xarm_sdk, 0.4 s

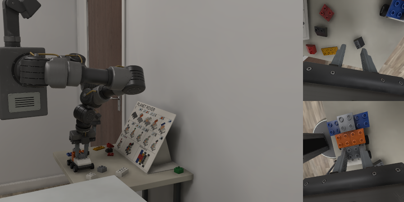R 314 -63 72, 1 25 -97, 100 -6 0, 31. L 428 99 92, 0 0 -100, -100 7 0, 39. Base. Camera -253 -1456 571, 56 81 -16, 82 -57 1
right.set_servo_cartesian([313.6, -62.6, 71.6, -179.9, -14.8, 86.4])
right.set_gripper_position(236)
left.set_servo_cartesian([427.7, 99.4, 92.1, -179.7, -0.2, -93.9])
left.set_gripper_position(298)
base.move(0.0, 0.0, 0.0)

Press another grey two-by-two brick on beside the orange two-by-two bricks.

right.set_servo_cartesian([313.7, -63.6, 70.9, -179.9, -14.8, 86.4])
right.set_gripper_position(352)
left.set_servo_cartesian([433.7, 103.4, 89.4, -180.1, 0.1, -92.4])
left.set_gripper_position(576)
base.move(0.1, 0.0, 0.0)
